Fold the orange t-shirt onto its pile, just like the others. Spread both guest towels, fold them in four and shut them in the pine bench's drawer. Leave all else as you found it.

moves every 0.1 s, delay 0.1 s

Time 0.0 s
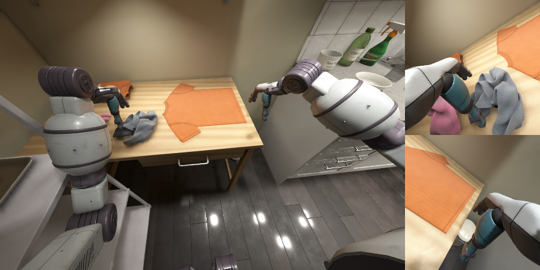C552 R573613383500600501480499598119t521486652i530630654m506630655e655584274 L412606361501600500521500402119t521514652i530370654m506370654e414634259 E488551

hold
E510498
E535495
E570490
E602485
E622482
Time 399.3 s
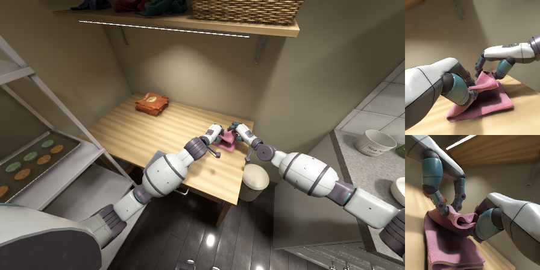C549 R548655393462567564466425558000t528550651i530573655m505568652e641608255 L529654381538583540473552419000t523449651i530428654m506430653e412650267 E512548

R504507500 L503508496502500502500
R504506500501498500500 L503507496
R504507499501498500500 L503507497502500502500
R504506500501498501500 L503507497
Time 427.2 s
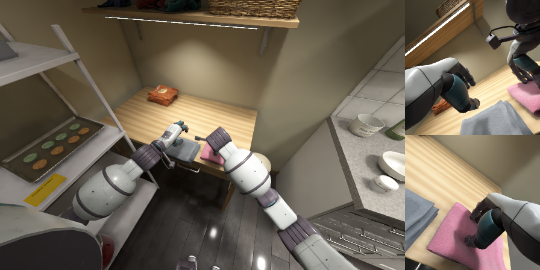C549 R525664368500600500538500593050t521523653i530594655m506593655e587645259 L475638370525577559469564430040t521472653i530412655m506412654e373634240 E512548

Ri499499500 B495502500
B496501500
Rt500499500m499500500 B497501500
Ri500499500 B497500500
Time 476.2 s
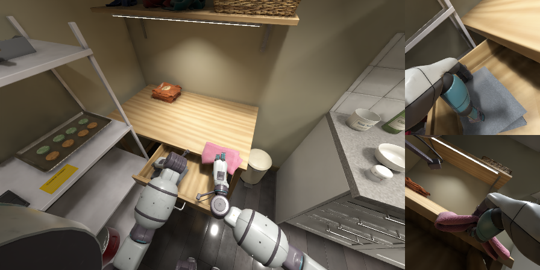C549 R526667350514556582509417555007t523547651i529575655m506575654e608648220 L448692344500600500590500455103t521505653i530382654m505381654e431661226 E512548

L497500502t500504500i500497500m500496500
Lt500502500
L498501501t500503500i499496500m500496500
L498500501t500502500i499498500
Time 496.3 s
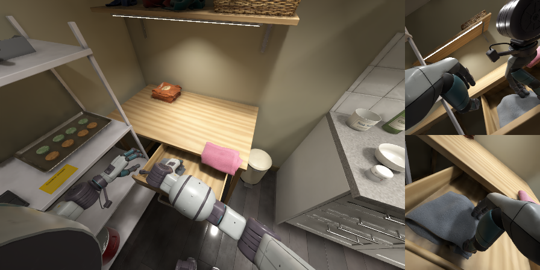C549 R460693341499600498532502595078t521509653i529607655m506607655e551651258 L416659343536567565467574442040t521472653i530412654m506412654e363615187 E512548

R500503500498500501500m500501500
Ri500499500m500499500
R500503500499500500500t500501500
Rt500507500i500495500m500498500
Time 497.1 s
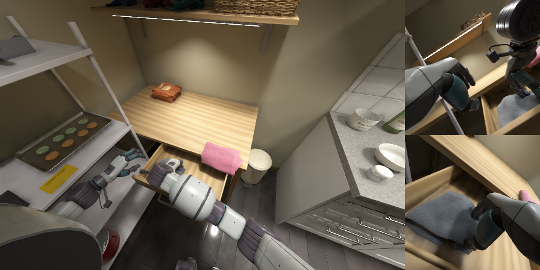C549 R460693341499600497532503595064t522518653i530602655m506604654e551651258 L416659343536567565467574442040t521472653i530412654m506412654e363615187 E512548

Rt500504500m500493500
Rt500501500i500495500m500495500
Rt500499500i500497500m500497500
Rt500496500i500501500m500501500
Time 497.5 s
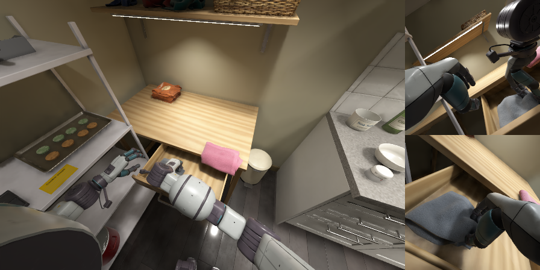C549 R460693341499600497532503595049t522526653i530595655m506596654e551651258 L416659343536567565467574442040t521472653i530412654m506412654e363615187 E512548

Rt499492501i500504500m500503501
Rt499492501i500504500
Rt500493500i500504500m500503500
Rt500495500i500504500m500503500
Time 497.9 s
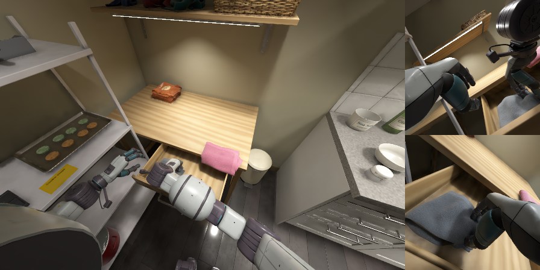C549 R460693341499600497532503595056t521520653i530596655m506596654e551651258 L416659343536567565467574442040t521472653i530412654m506412654e363615187 E512548

Rm500503500
Rt500501500i500501500m500501501
Rt500504500i500499500
Rt501509499i500496500m500498500
Rt501513498i500492499m500497499
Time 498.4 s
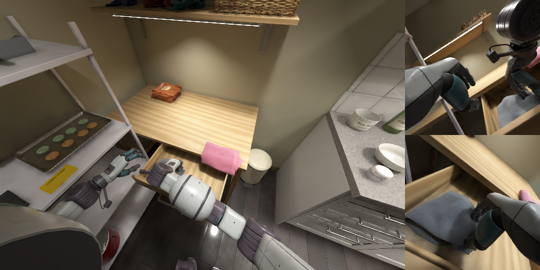C549 R460693341499600497532503595060t521517653i530598654m506598654e551651258 L416659343536567565467574442040t521472653i530412654m506412654e363615187 E512548

Rt501513498i500491499m500496499
Rt501512499i500490499m500495500
Rt500509499m500495500
Rt500507499i500493499m500495500
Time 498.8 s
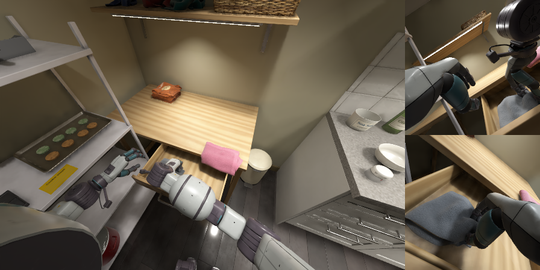C549 R460693341499600497532503595042t522530652i530591654m506594653e551651258 L416659343536567565467574442040t521472653i530412654m506412654e362615187 E512548

Rt500504500i500495500m500496500
Rt500502500m500497500
Rm500497500
Rt500503500i500496500m500497500
Rm500497500
Rt500509499i500492499m500495500
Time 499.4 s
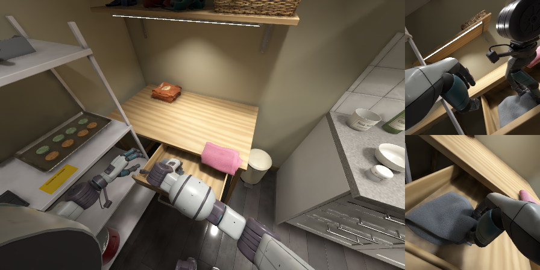C549 R460693341499600497532503595033t522534652i529586654m506588654e551651258 L416659343536567565467574442040t521472653i530412654m506412654e363615187 E512548

R500503499t500510498i500491498
Rt501513497i500489498m500494499
Rt501512497i500490498m500494499
Rt502520494i500485496m500492498
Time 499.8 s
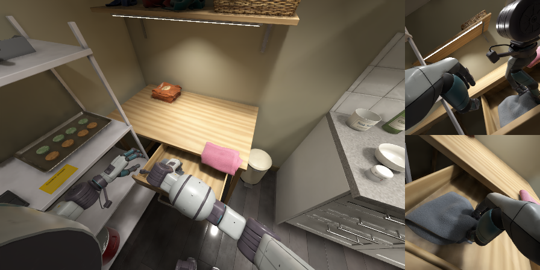C549 R460693341499600497532503595024t522538652i530582654m506584654e551651258 L416659343536567565467574442040t521472653i530412654m506412654e363615187 E512548

R500502499t502520494i500485496m500492498
Rt502521493i500485496m501492498
Rt502521493i500485496m501492498
R500501500t502522493i500485495
Ri499484495m500492498
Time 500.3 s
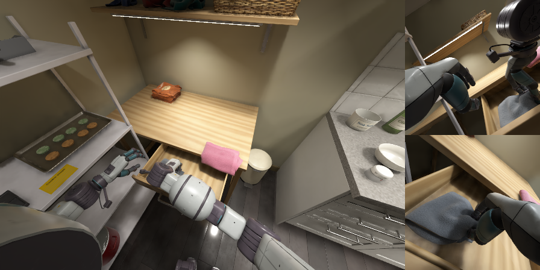C549 R460693341499600497532503595017t522541652i530578654m506579653e551651258 L416659343536567565467574442040t521472653i530412654m506412654e363615187 E512548

Rt502523492
Ri499483495m500491497
hold
hold
Rt502524491i500483494m500491497
hold
R500501499
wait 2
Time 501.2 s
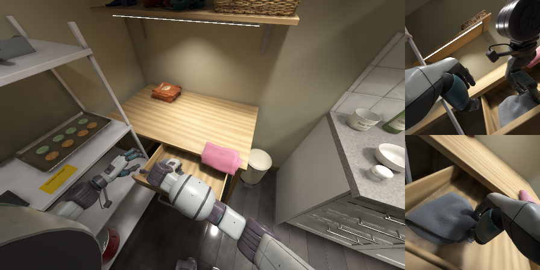C549 R460693341499600497532503595015t522542652i530577654m505578654e551651258 L416659343536567565467574442040t521472653i530412654m506412654e363615187 E512548

R500500500
R500496500
R500491499i500483494
R501486499500499500500
R501481500501499500500
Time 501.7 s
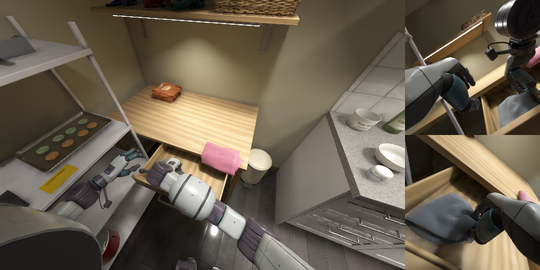C549 R460692341499600497532503595015t522542652i530577654m505577654e551651258 L416659343536567565467574442040t521472653i530412654m506412654e363615187 E512548

R501478500
R500477500e501496507
R500478500e501495509
R500480500500499499500
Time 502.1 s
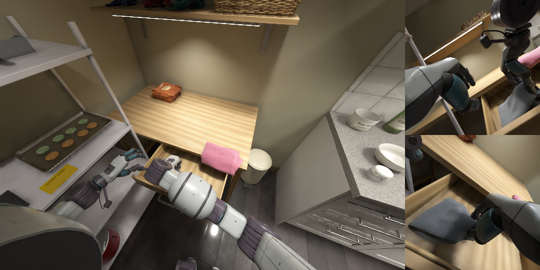C549 R460683341499600498531502595015t522542652i530577654m505577654e551650259 L416659343536567565467574442040t521472653i530412654m506412654e363615187 E512548

R501483500
R500487500e502497507
R500491500e505495509
Re505496507
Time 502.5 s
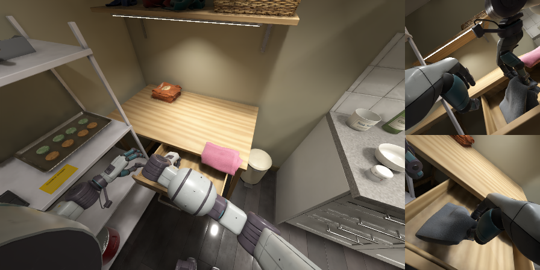C549 R460676341500600498530502595015t522542652i530577654m505577654e552649262 L416659343536567565467574442040t521472653i530412654m506412654e363615187 E512548

hold
R500501499500500500500
hold
hold
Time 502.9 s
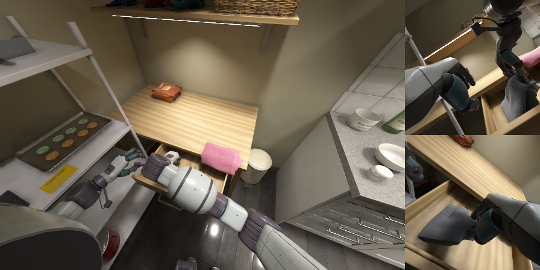C549 R460675341500600498530502595015t522542652i530577654m505577654e552648264 L416659343536567565467574442040t521472653i530412654m506412654e363615187 E512548

hold
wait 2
R501499500
R502496499501499500500
R503492499
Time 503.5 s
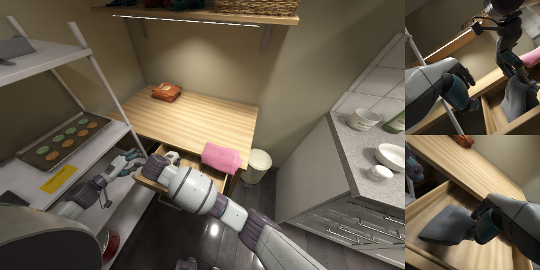C549 R461675341500600498530502595015t522542652i530577654m505577654e553648264 L416659343536567565467574442040t521472653i530412654m506412654e363615187 E512548

R505489498501499500500
R507486498501499500500
R508484497501499500500
R508480497502498499500
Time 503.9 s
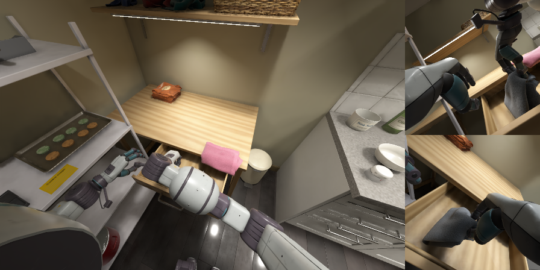C549 R462671340500600500529500596015t523542652i530577654m505577654e555648264 L416659343536567565467574442040t521472653i530412654m506412654e363615187 E512548

R509479497502498499500e510496506
R510477497502498499500e511496507
R511477497e510496506
R511477497502498499500e509497505
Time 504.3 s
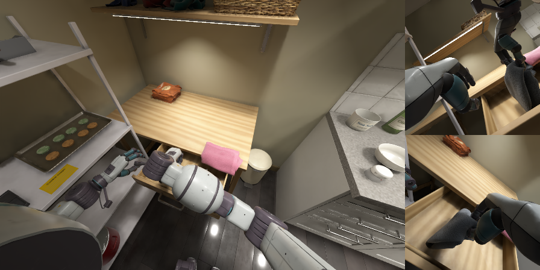C549 R466664339500600502527498596015t523542652i530577654m505577654e558646266 L416659343536567565467575442040t521472653i530412654m506412654e363615187 E512548

R510478497e509496505
R509480496502498499500e508497505
R509481497e507496505
R508485498501499500500e506497504
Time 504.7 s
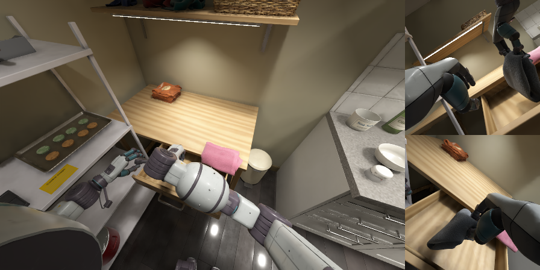C549 R470653338501600505525495597015t523542652i530577654m505577654e562645268 L416659343536567565467575442040t521472653i530412654m506412654e363615187 E512548

R506487499501499500500
R504492499
R502494499
hold
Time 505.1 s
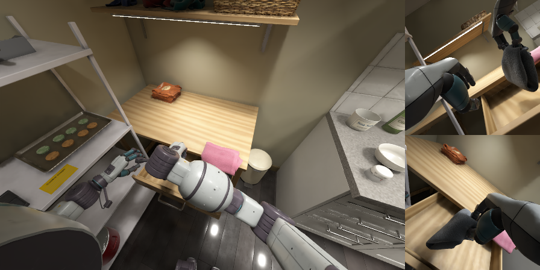C549 R473648337501600507523493597015t523542652i530577654m505577654e564644269 L416659343536567565467574442040t521472653i530412654m506412654e363615187 E512548

hold
hold
hold
hold
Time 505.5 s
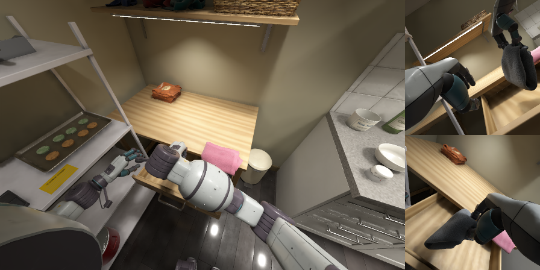C549 R473647337501600506523493597015t523542652i530577654m505577654e564644270 L416659343536567565467574442040t521472653i530412654m506412654e363615187 E512548

hold
R498506500
R497513501500501500500
R497518501499502500500
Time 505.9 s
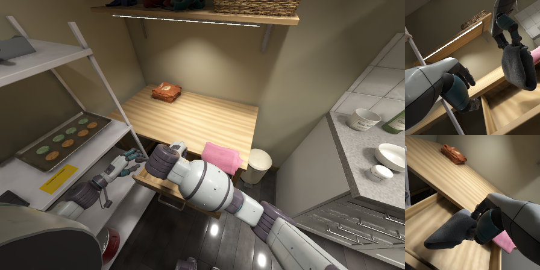C549 R473648337501600506523493597015t523542652i530577654m505577654e564644269 L416659343536567565467574442040t521472653i530412654m506412654e363615187 E512548

R497518501
R498517501499501501500
R499517501499501501500e501503495
R500516501499502501500e501502496
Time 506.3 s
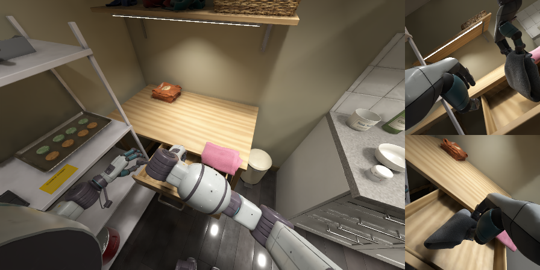C549 R472656337501600505525495597015t523542652i530577654m505577654e563646266 L416659343536567565467574442040t521472653i530412654m506412654e363615187 E512548

R500517500499502500500
R499517500499501500500
R499517500499501501500
R502516499499501501500
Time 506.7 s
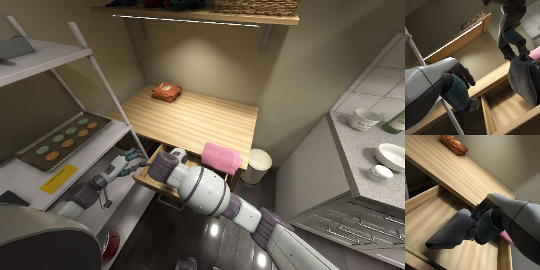C549 R472661337501600503528497596015t523542652i530577654m505577654e563647264 L416659343536567565467574442040t521472653i530412654m506412654e363615187 E512548

R504516498498502501500
R506516497
R508516496498502501500e507503493
R510516495
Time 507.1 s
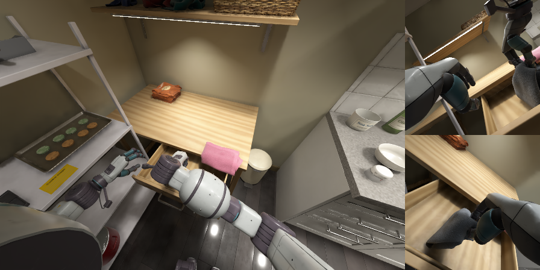C549 R473669337500600500530500595015t523542652i530577654m505577654e564649261 L416659343536567565467574442040t521472653i530412654m506412654e363615187 E512548

R512515495499502500500
R513514494499501500500
R513513494
R516513493499500500500
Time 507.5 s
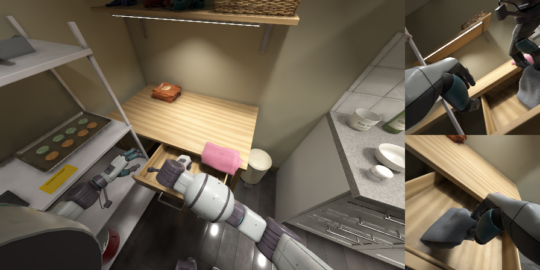C549 R477675335500600499532501595015t522542652i531577654m505577654e568650257 L416659343536567565467574442040t521472653i530412654m506412654e363615187 E512548

R518512492
R520512491499500501500e521501488
R520512491i499483494m501491497
R521511492499500500500
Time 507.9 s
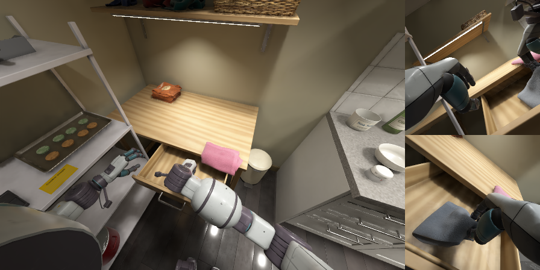C549 R484680331499600498532502595015t522542652i531577654m505577654e575651252 L416659343536567565467574442040t521472653i530412654m506412654e363615187 E512548

R520510492499500500500
R519509492t502525491
R519509492i499482494
R519508492e520497489
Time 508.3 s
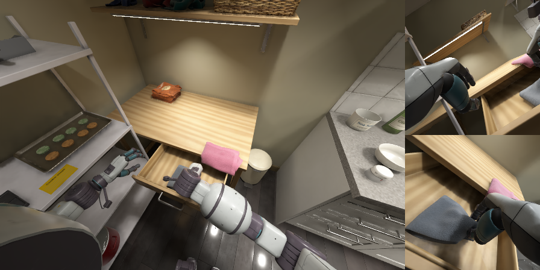C549 R492684328499600497532503595015t522542652i530577654m506577654e583651246 L416659343536567565467574442040t521472653i530412654m506412654e363615187 E512548

R520507492e521496490
R520507492
R519508492
R518505493
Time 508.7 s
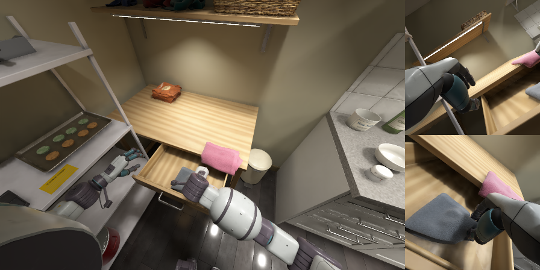C549 R500688325499600497532503595015t522541652i530576654m506577654e591650242 L416659343536567565467574442040t521472653i530412654m506412654e363615187 E512548

R517504494
R516504494
R515504494
R514503494e514496494
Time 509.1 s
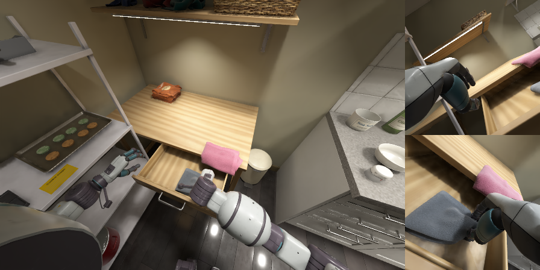C549 R507690322499600497532503595015t522541652i530576654m506577654e597649237 L416659343536567565467574442040t521472653i530412654m506412654e363615187 E512548

R514503494e514495495
R513503495
R513503495
R512502495
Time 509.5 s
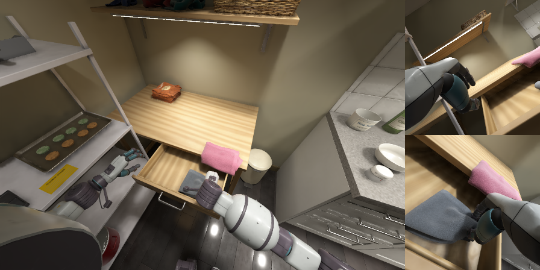C549 R513691320499600497532503595015t522541652i530576654m506577654e603648234 L416659343536567565467574442040t521472653i530412654m506412654e363615187 E512548

R512501495
R511501496
R509502496
R506501498
